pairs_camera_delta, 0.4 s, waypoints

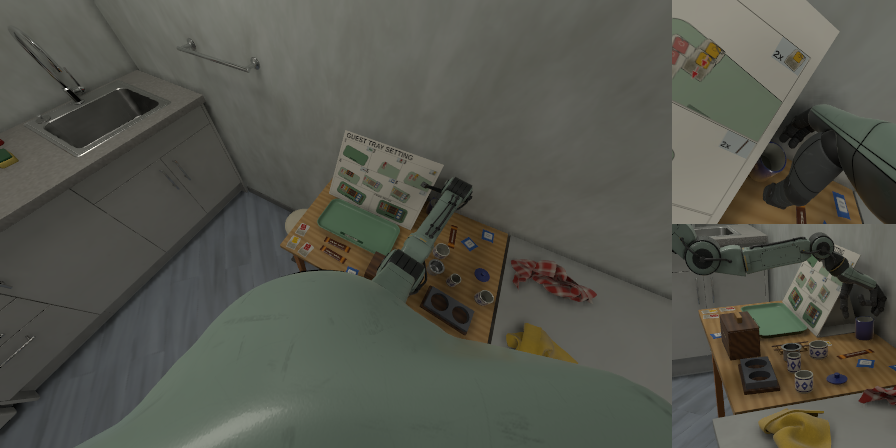R 443 -91 957, 1 48 88, 62 -69 37, 76, tips 20 9 149, 31 103 150, 8 105 150, -13 49 80. Base. Camera 859, 0 -53 -85

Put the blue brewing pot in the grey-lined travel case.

position x=-10 y=-4 z=+2 rotation rx=-3.5 ry=-1.4 rz=-0.7 grip=-24 thumb thumb_x=+0 thumb_y=+13 thumb_z=+0 index index_x=+0 index_y=-14 index_z=+0 middle middle_x=+0 middle_y=-14 middle_z=+0 ring ring_x=+0 ring_y=+0 ring_z=+1 | base forward=+1 left=+0 turn_left=+0.2
